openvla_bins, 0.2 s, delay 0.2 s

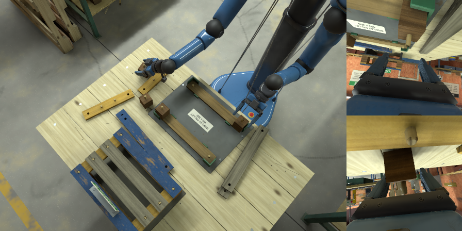R -180 -276 1503, -70 -11 71, -48 81 -34, 81. L 337 17 1279, -56 75 34, 71 65 -27, 81. Base. Camera 1328, 0 -39 -92

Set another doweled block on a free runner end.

128 128 128 128 128 128 221 128 128 128 128 128 128 221 128 128 128
